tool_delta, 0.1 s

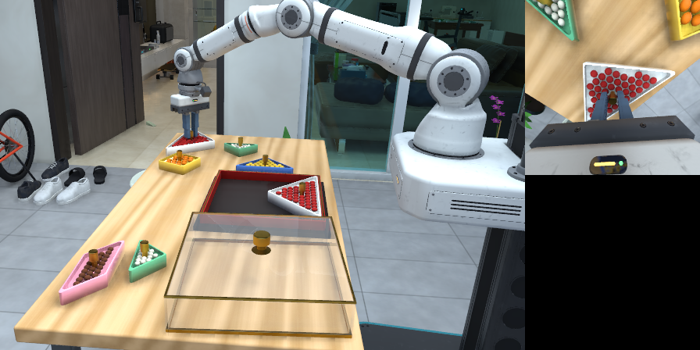R -206 417 1398, 0 100 0, -71 0 -70, 17. Camera 460, 1 36 93, 100 -3 0

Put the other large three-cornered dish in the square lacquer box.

R500500500500500500483
